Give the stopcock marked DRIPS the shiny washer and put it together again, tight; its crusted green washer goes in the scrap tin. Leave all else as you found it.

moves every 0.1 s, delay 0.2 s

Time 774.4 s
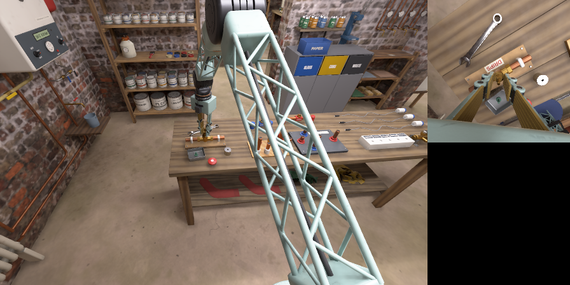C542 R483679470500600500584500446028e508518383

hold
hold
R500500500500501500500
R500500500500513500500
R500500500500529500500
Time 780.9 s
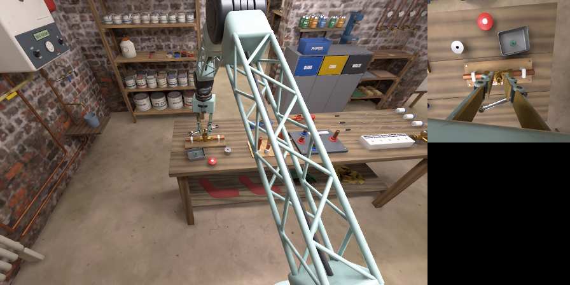C542 R483679470500600500400500505030e508518384

R500500500500461500500
R500500500500461500500
R500500500500460500500
R500500500500460500500
R500500500500460500500
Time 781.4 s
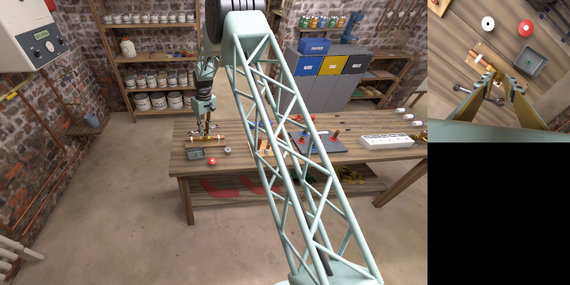C542 R483679470500600500431500428030e508518383

R500500500500460500500
R500500500500460500500
R500500500500460500500
R500500500500461500500
R500500500500460500500
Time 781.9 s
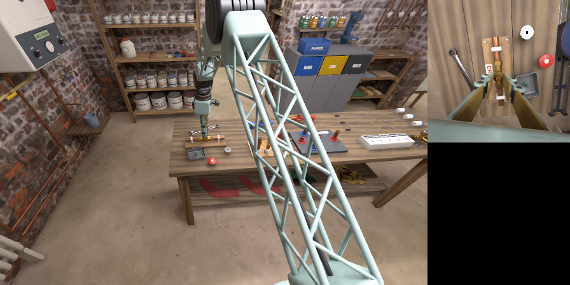C542 R483679470500600500502500400030e508519384

R500500500500460500500
R500500500500460500500
R500500500500460500500
R500500500500463500500
R500500500500478500500
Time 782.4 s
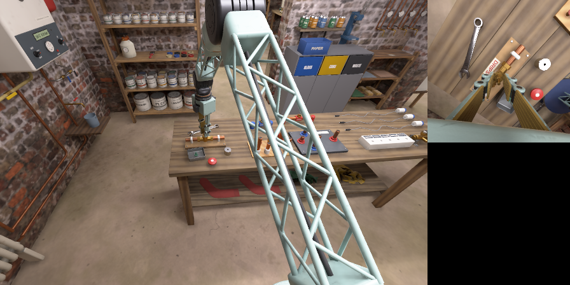C542 R483679470500600500566500425030e508519384

R500500500500493500500
hold
R500500500500500500470
hold
hold
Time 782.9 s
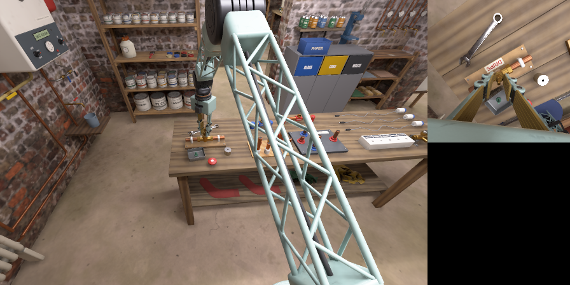C542 R483679470500600500584500446029e508519383

hold
hold
hold
R500501500500503500500
R500501500500518500500
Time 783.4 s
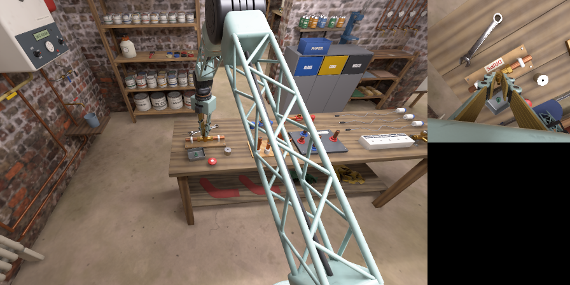C542 R483679470500600500584500446018e508518383

R500501500500533500500
R500501500500539500500
R500501500500540500500
R500501500500540500500
R500501500500540500500
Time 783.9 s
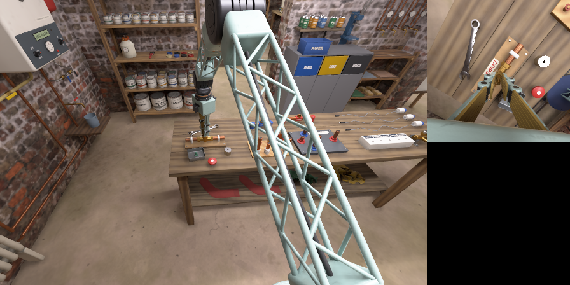C542 R483679470500600500541500409018e508518383

R500501500500540500500
R500501500500540500500
R500501500500540500500
R500501500500540500500
R500501500500540500500
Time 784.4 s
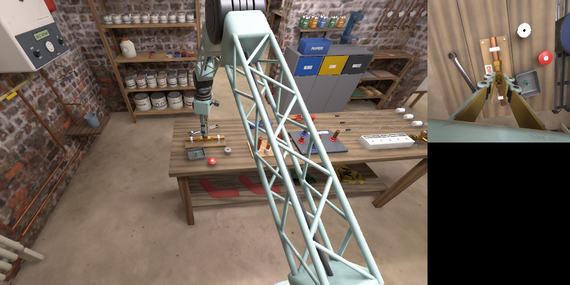C542 R483679470500600500465500406018e508518384

R500501500500540500500
R500501500500540500500
R500501500500540500500
R500501500500540500500
R500501500500540500500
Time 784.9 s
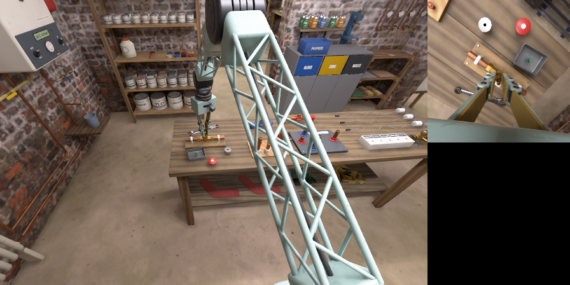C542 R483679470500600500409500458018e508518384

R500501500500540500500
R500501500500540500500
R500501500500540500500
R500501500500540500500
R500501500500540500500
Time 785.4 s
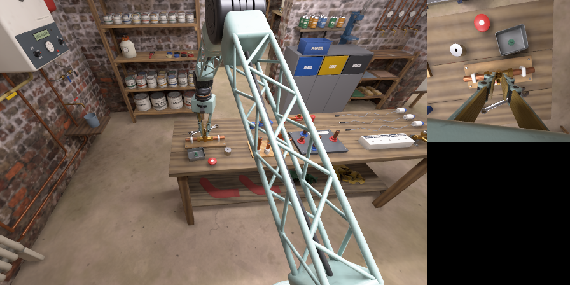C542 R483680470500600500406500534018e508518384

R500501500500540500500
R500501500500540500500
R500501500500540500500
R500501500500540500500
R500501500500540500500
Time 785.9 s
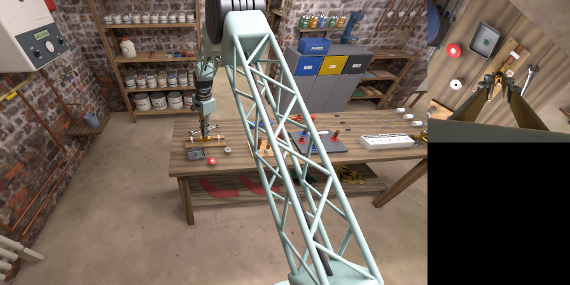C542 R483680470500600500450500587018e508518384

R500501500500540500500
R500501500500540500500
R500501500500540500500
R500501500500540500500
R500501500500540500500
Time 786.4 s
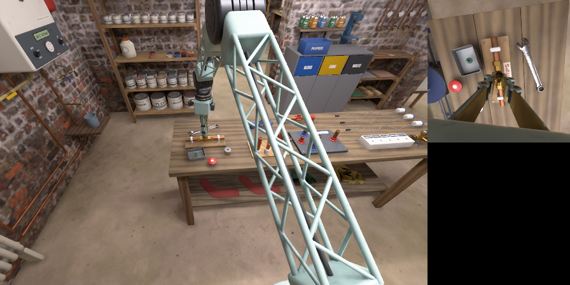C542 R483680470500600500533500595018e508518384

R500501500500540500500
R500501500500540500500
R500501500500532500500
R500501500500516500500
hold
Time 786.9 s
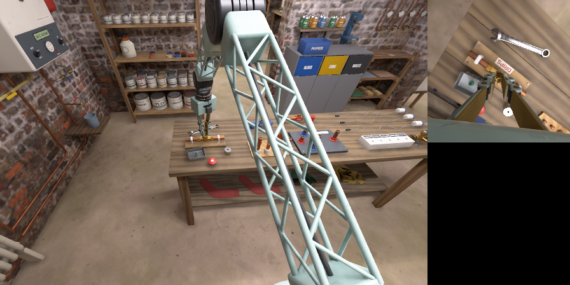C542 R483680470500600500587500549018e508519384

hold
R500501500500500500512
hold
R500500500500499500500
hold
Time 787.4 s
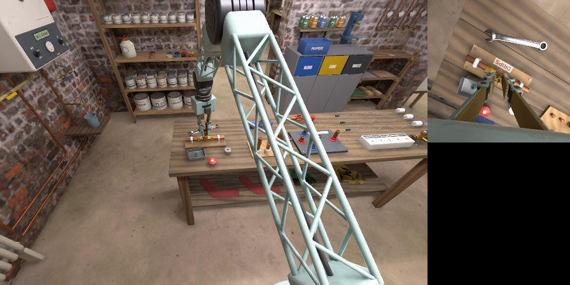C542 R483680470500600500589500545030e508519384

R500499500500498500500
R500500500500485500500
R500500500500469500500
R500500500500462500500
R500500500500461500500
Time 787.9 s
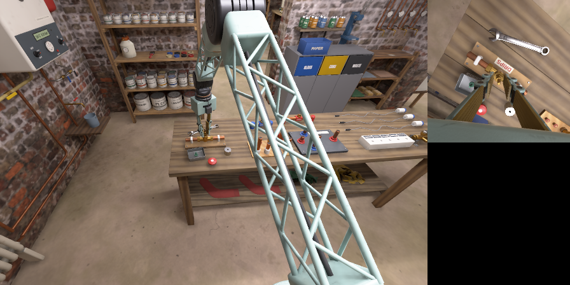C542 R483680470500600500580500560030e508519384

R500500500500461500500
R500500500500461500500
R500500500500461500500
R500500500500462500500
R500500500500462500500
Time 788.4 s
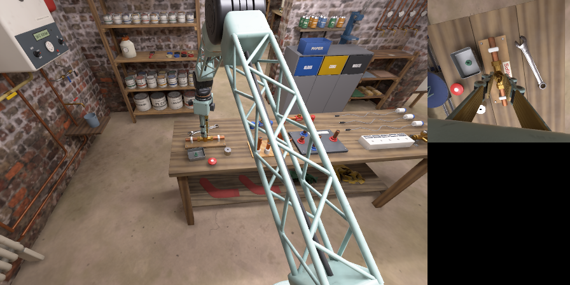C542 R483680470500600500510500600030e508518383

R500501500500461500500
R500500500500461500500
R500500500500461500500
R500500500500461500500
R500500500500462500500
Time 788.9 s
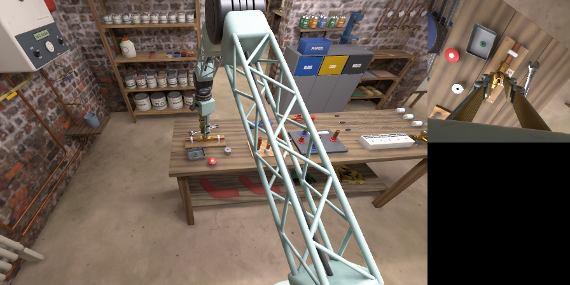C542 R483680470500600500439500579030e508518383

R500500500500462500500
R500500500500461500500
R500500500500461500500
R500500500500461500500
R500500500500462500500
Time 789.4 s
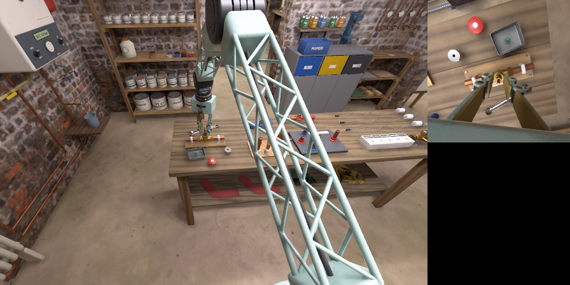C542 R483680470500600500403500523030e508518383

R500500500500462500500
R500500500500465500500
R500500500500479500500
hold
hold
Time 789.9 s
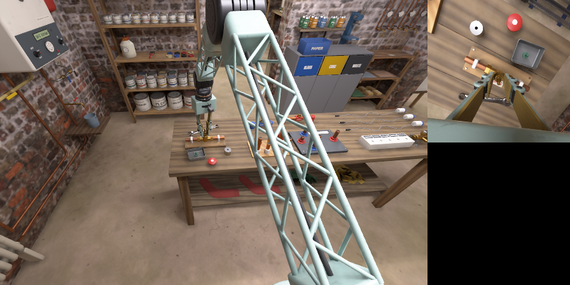C542 R482680470500600500410500456030e508519384

R500500500500501500470
hold
hold
hold
R500500500
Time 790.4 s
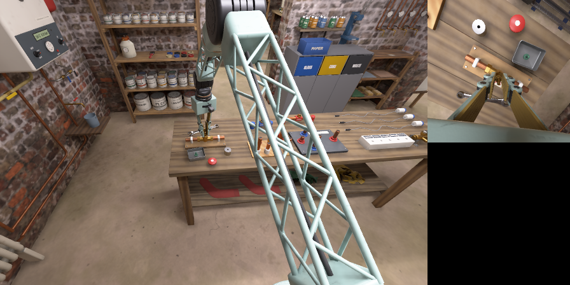C542 R483680470500600500411500455019e508519384

hold
R500500500500504500500
R500500500500518500500
R500500500500533500500
R500500500500539500500
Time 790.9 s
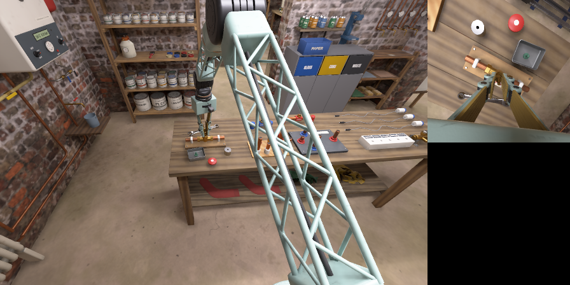C542 R483680470500600500408500460018e508519384

R500500500500540500500
R500500500500540500500
R500500500500539500500
R500500500500540500500
R500500500500540500500
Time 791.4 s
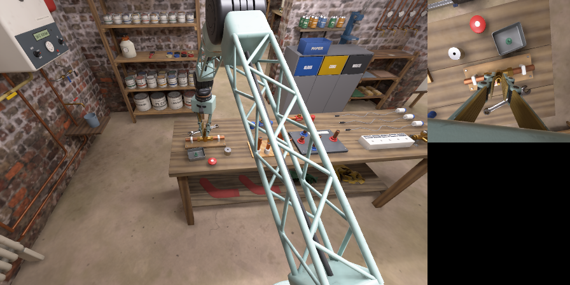C542 R483680470500600500409500541018e508518384

R500500500500540500500
R500500500500540500500
R500500500500539500500
R500500500500539500500
R500500500499540500500
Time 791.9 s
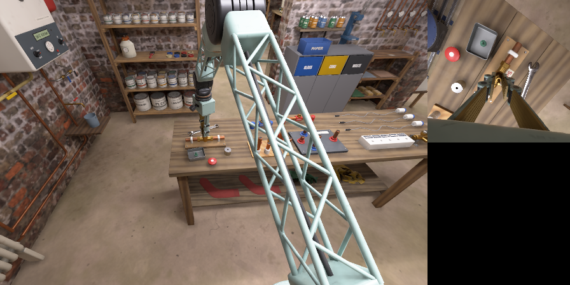C542 R483680470500600501463500593018e508518383

R500500500500539500500
R500500500500527500500
R500500500500512500500
hold
hold
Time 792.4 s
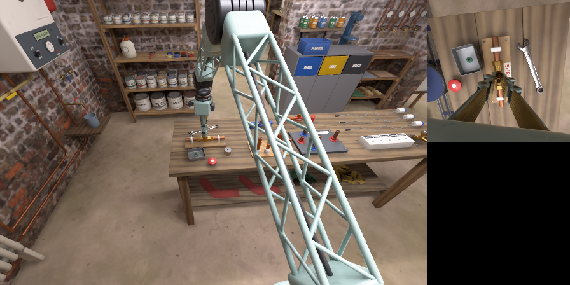C542 R483680470500600500517500599018e508519383

R500500500500501500512
hold
hold
hold
hold
hold
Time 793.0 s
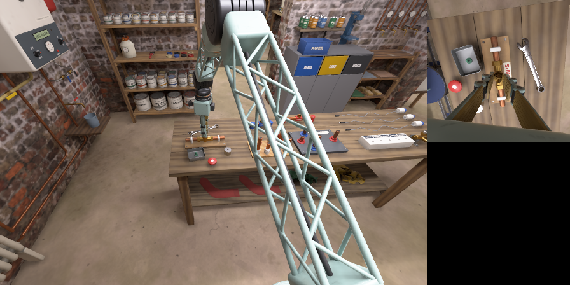C542 R483680470500600500518500598030e508519384

R500487500
R500474500
R500465499500499500500
R500466501499498500500
R500474507499496500500
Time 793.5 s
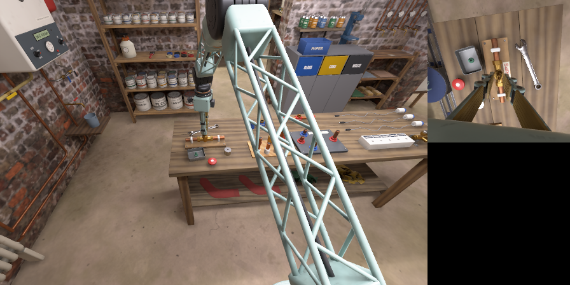C542 R483670470500600501517499599030e509513380

R500485517499493500500
R499496531499489500500
R499503542500486500500
R499510547500485500500
R498515547501485500500
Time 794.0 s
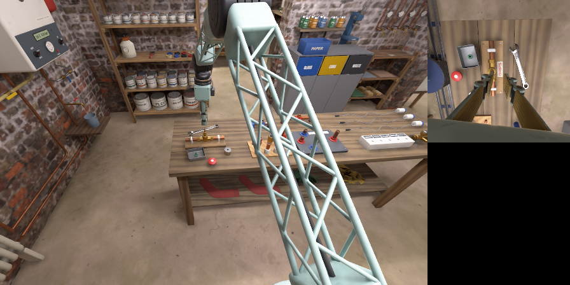C542 R482663482500600499501501600030e510519384

R498523542502485501500
R499529536502485501500
R500537527502486500500
R500541518502487500500
R500538510503489501500
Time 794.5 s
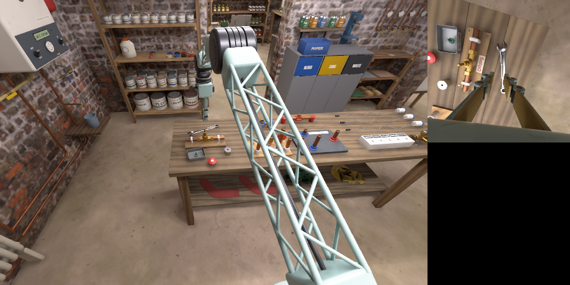C542 R482673501500600498475502597030e509542396

R500532505503491501500
R499521501502495500500
R499514500502498500500
R500506500
hold
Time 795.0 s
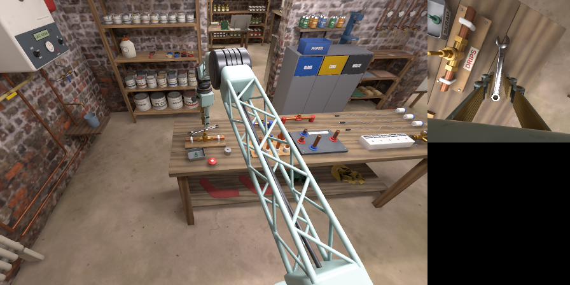C542 R482690505500600499460501592030e508557401

hold
hold
R500508500
R501514501499501500500
R501517501
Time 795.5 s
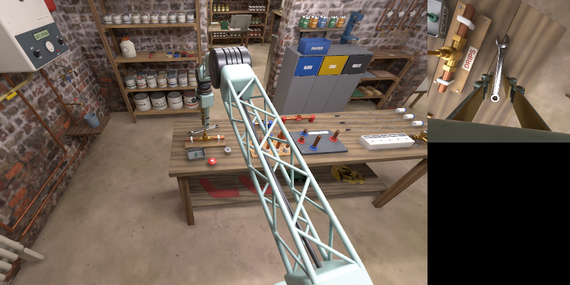C542 R482691505500600501460499592030e508557401

R500513501
R499509500
R500508500
hold
hold
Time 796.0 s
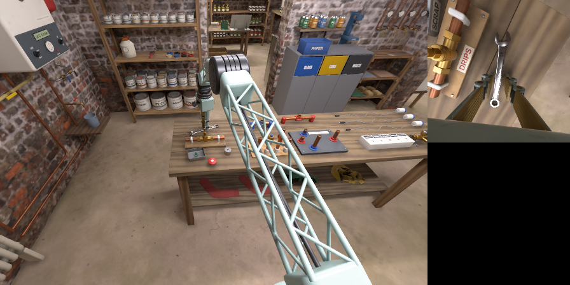C542 R482698505500600499461501592030e508563403

R500500500
R500500500501500500470
hold
R500500500500500500500
hold
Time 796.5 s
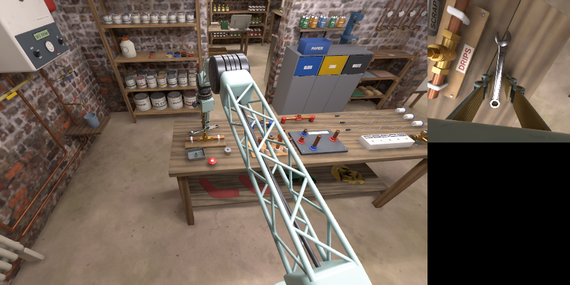C542 R482698505500600500461500592026e508561402

hold
hold
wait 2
R500489500
R501477500
R507468499500501500500
